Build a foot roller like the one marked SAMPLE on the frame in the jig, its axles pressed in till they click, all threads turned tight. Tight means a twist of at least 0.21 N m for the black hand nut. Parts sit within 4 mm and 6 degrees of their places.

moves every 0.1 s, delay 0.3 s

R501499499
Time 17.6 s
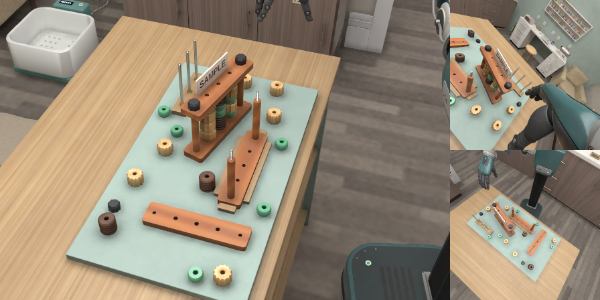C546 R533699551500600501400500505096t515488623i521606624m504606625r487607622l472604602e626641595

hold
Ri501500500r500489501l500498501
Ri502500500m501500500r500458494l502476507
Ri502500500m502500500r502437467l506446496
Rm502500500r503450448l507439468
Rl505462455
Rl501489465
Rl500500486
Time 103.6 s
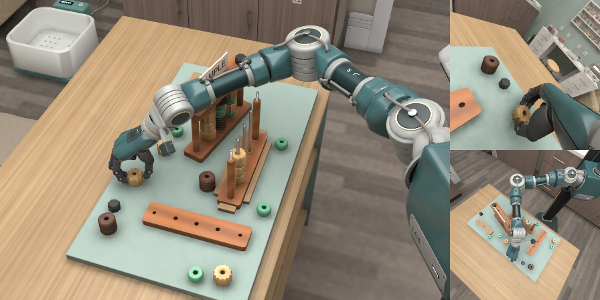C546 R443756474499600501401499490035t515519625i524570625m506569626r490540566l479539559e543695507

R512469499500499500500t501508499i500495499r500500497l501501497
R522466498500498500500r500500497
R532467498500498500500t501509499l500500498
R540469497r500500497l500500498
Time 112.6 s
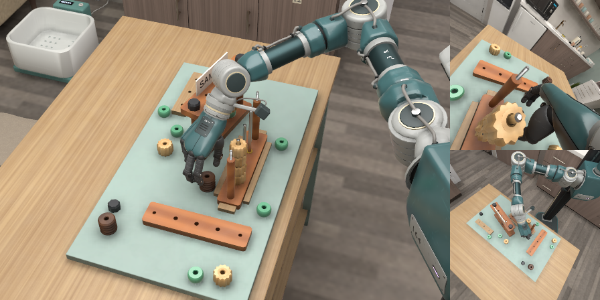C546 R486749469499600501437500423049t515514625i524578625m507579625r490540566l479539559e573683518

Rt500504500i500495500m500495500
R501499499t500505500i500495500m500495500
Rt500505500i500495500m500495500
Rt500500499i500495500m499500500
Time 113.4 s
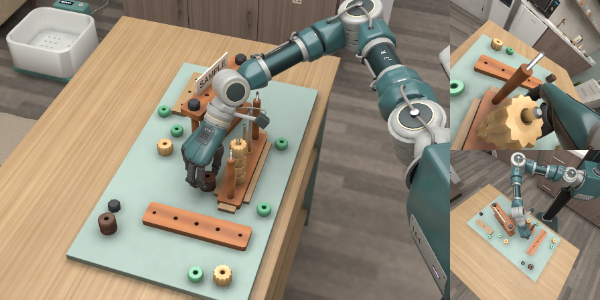C546 R486754469500600501437500422032t515521625i524568626m506569626r490540566l479539559e572683517

R503465499i499494499m500494498r500500497
R503457501t501511498r500500497l501501498
R504453502500501500500l500500498
R506455502500505500500r500500497l500500498e509500501
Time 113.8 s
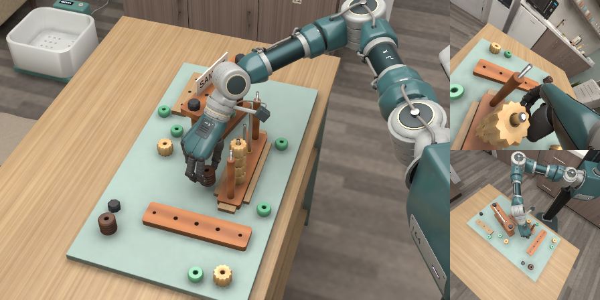C546 R486747469499600501437500423030t515522624i524568625m506568625r490540564l479539557e573682518

R509460503500510499500e513501501
R510466505500514499500r500501497l500501498
R511472506500517500500
R514475507500519500500
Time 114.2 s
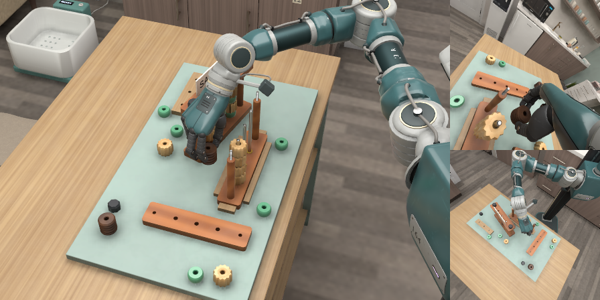C546 R487729470499600501435500424030t515522624i524568626m507568625r490540560l479539554e577681518

R518478509500519500500r500501498l500501499
R521484511500518500500
R523489513501518500500
R524492514500519500500r500501499l500501499e532497495
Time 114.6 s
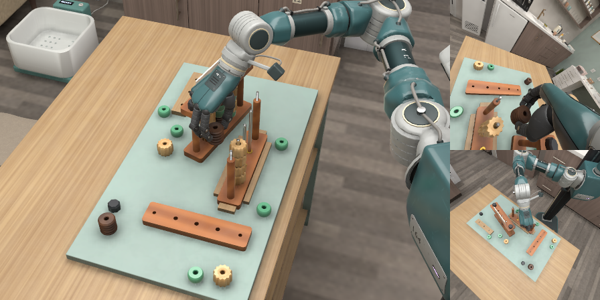C546 R492717473500600500419500442030t515522624i524568626m507568625r490541558l479540552e585680518

R524494514500518499500
R521501512500514499500
R517507509501510500500
R509507504500505500500
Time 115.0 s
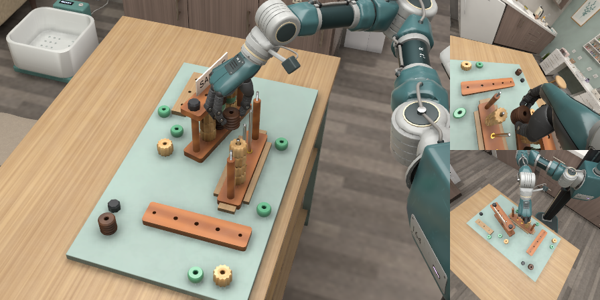C546 R501712478500600501406500466030t515522624i524568626m507568625r490542556l478541551e597678517

hold
R500501499
R500500499
hold
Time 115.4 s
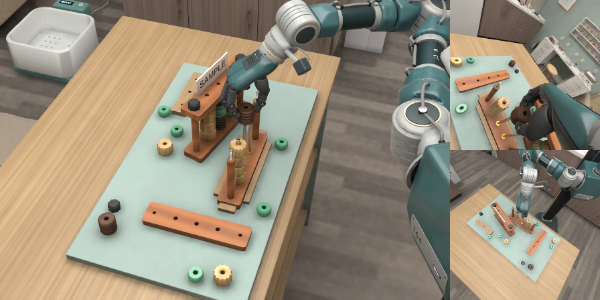C546 R508713482500600501402500481030t515522624i524568626m507568625r490542556l478542551e607677515

hold
hold
hold
R499500499
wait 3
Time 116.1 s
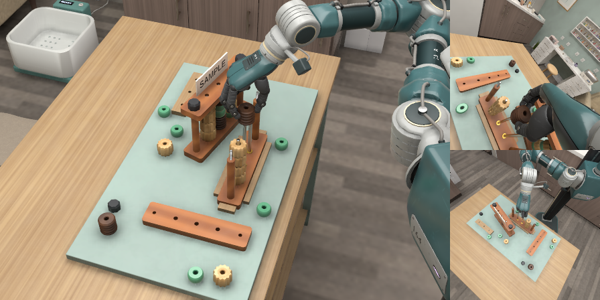C546 R507714482500600500402500481030t515522624i524568626m507568625r490542556l478542551e607677515

R500500498
R500502498
R499505498
R499506499501500501500
R500505499
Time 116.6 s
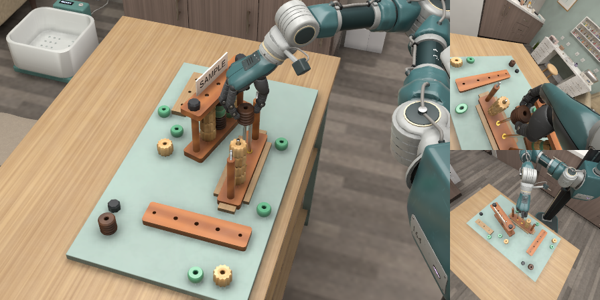C546 R507714482500600500402500481030t515522624i524568626m507568625r490542556l478542551e607677515

R501505499
R500505499
R500505499
R500505499
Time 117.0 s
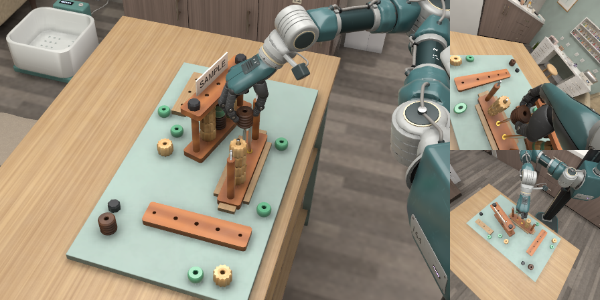C546 R507716482499600501402500480030t515522624i524568626m507568625r490542556l478542551e607677515

hold
hold
hold
R500513499
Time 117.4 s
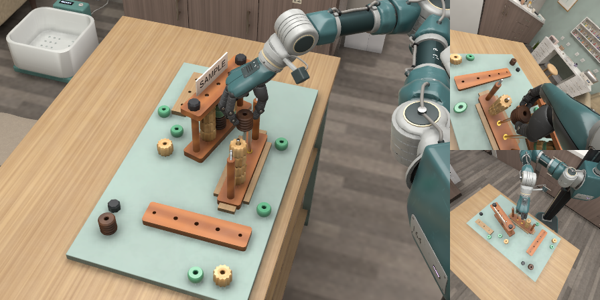C546 R507718482499600501402500480030t515522624i524568626m507568625r490542556l478542551e608676515

R500527499
R501535499
R501534499e499502500
R501530499
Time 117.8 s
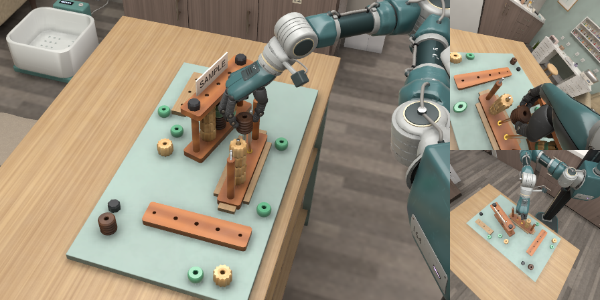C546 R507722482499600501402500480030t515522624i524568626m507568625r490542556l478542551e608676515

R500526498
R500521498
R500517499
R500509499
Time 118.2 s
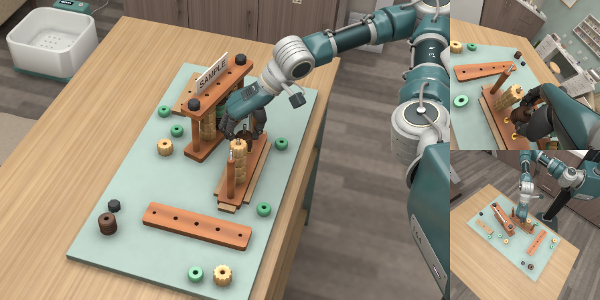C546 R507735482499600501402500480030t515522624i524568626m507568625r490542556l478542551e607676515

hold
hold
hold
Rt501506499i500497499m499497499
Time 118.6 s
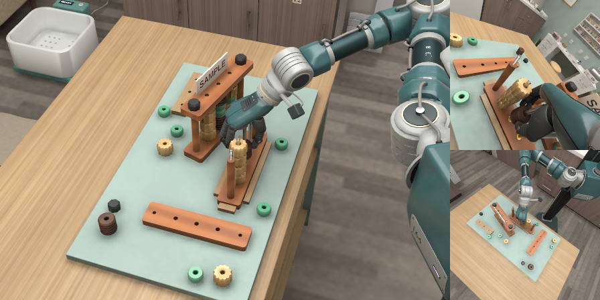C546 R507741482499600501402500480030t515522624i524568626m507568625r490542556l478542551e606676515

Rt500501500i500499500m500499500
Rt500499500i500501500m500501500
Rt500499500i500502500m501502500
Rt500498500i500503500m500503500
Rt500497500i500503500m500503500
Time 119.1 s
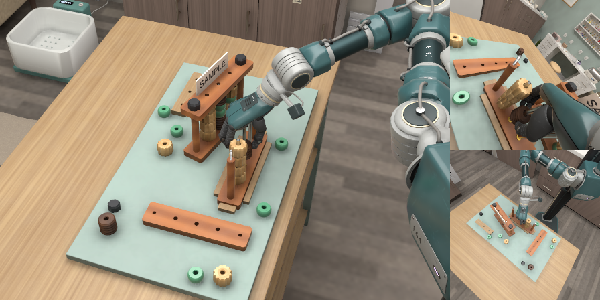C546 R507741482499600501402500480032t515521624i524568626m506569625r490542556l478542551e606676515

Rt500492500i500510500m500509500r500500503l501498502
Ri500510500m500509500r500499504l500499503
Rr500498507l501498506
Rl500499504
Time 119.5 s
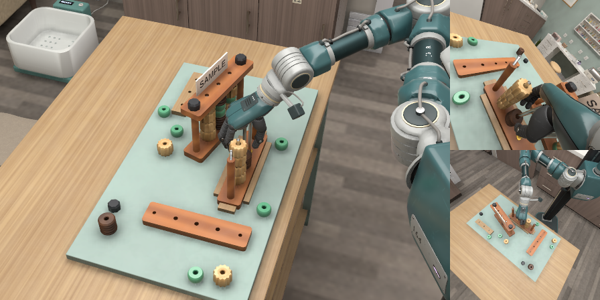C546 R507741482499600501402500480038t515518624i524572626m507572625r490542556l478542551e606676515

Rr500500504
Rm500501500r500500502l500500502
R500493499r500500502
R499482500
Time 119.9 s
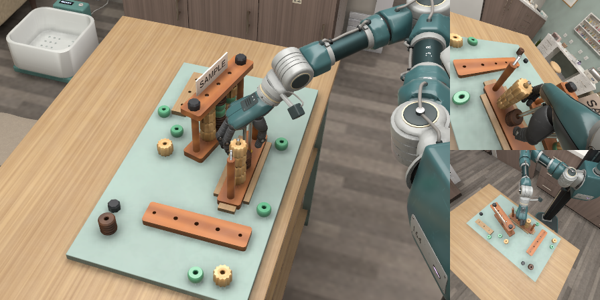C546 R507741482499600501402500480053t515512624i524581626m507580625r490540563l478540556e606676515

R496469502500498500500r500500501l500500501e503503500
R492459504500496500500r500500501e497504501
R488453503500494500500e489505503
R485450498500493500500l501500501e481505505
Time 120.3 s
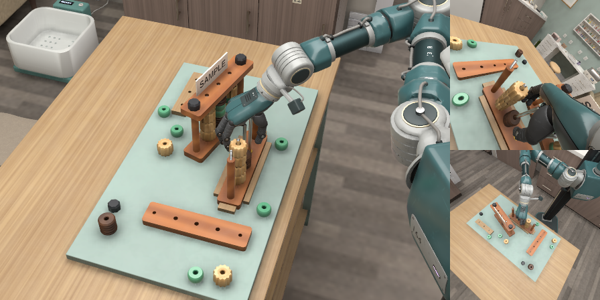C546 R506737482499600501402500480054t515512624i524581626m507581625r490540565l478540558e607676515

R483454486500492500500l501499501e470506506
R482462471500492499500
R483476458500492499500
R485491450500493500500
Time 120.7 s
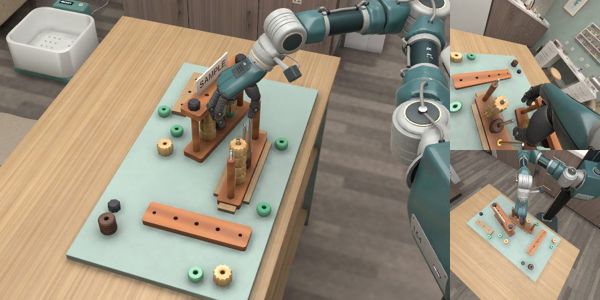C546 R501717483499600501404499472054t515512624i524581626m507581625r490540566l479540559e603678516

R488505447500493500500
R490513447500493500500
R490517448500492500500
R491520449500492501500
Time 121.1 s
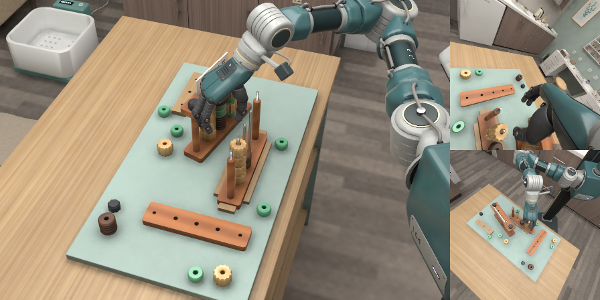C546 R494709466500600501408500461054t515512624i524581626m507581625r490540566l479539560e586680518

R491522450499492501500
R490523450499493500500
R489523450500493500500e454512486
R489524451500493500500
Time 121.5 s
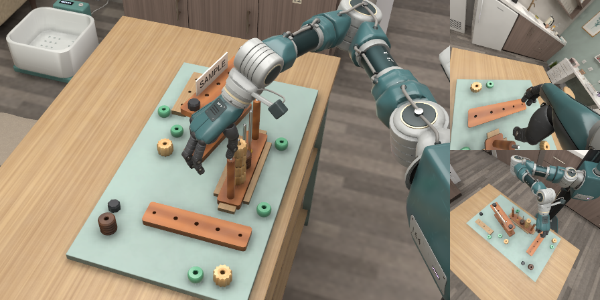C546 R490717445499600502413500451054t515512624i524581626m507581625r490540566l479539560e567683517

R489525453500492501500
R489530456500492501500
R490532462500493501500
R492535469499494500500
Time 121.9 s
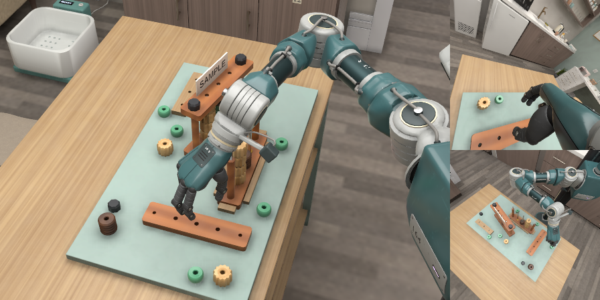C546 R485727425500600501418500442054t515512624i524581626m507581625r490540566l479539560e548688510

R495533479499495500500
R497529489500495501500
R500520495
R501510498
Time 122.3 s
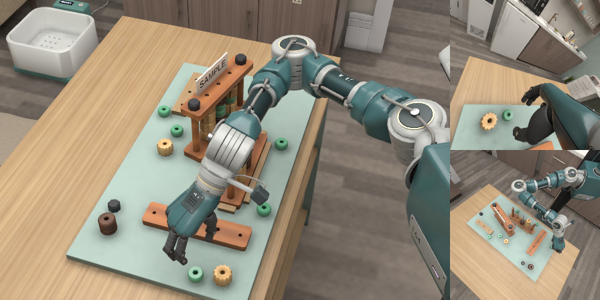C546 R480740410500600501425500434054t515512624i524581626m507581625r490540566l479539560e534697501

hold
hold
hold
hold
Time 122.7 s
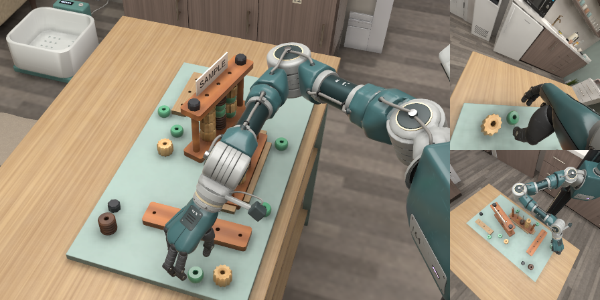C546 R480748408499600501427500432054t515512624i524581626m507581625r490540566l479539560e533700499

hold
R502499499
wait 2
R501499500
hold
R501501499t500503500i500497500m500497500
R502509499500499500500t500505500i500495500m500495500
R503518499t500505500i500495500e502503501
R502521499t500504500i500494500m500495500e501503500
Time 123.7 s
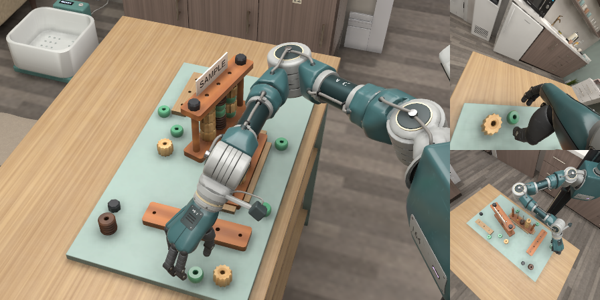C546 R480747408499600501427500432054t515512624i524581626m507581625r490540566l479539560e533700499

R501518499499500500500t500504500i500494500m500495500
R501514499t500504500i500494500m500495500
R501511500500500500500t500504500i500494500m500495500
R502507500t500504500i500494500m500495500
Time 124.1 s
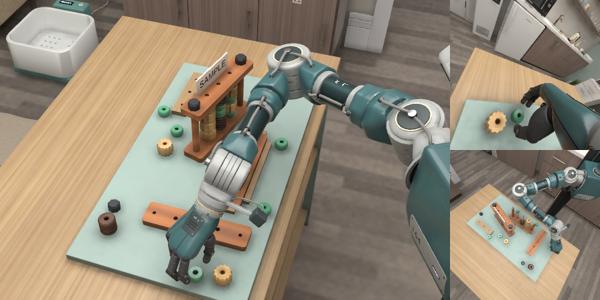C546 R480753408499600501427500431043t515517624i524575626m507576625r490540566l479539560e533702499

Rt500504500i500494500m500495500
Rt500504500i500493500m500495500
R501499499t499500500i500499499m500495500
Rt500502500i499497499m500499500
